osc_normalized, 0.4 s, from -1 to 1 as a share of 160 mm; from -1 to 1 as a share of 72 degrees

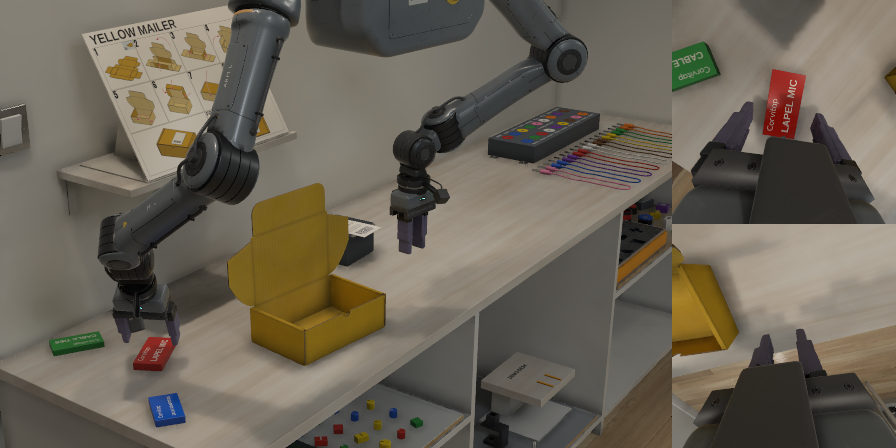R 100 -190 137, 0 1 -100, 1 -100 -1, 35. L 295 352 57, 25 -32 -91, -80 -60 0, 84. Base. Camera -1222 1432 969, 65 -68 -35, -73 -69 -1

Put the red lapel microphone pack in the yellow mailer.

[0.000, 0.000, 0.000, 0.000, 0.000, 0.000, 0.25, 0.055, -0.073, -0.201, 0.000, 0.000, 0.000, -0.52, 0.000, 0.000, 0.000]
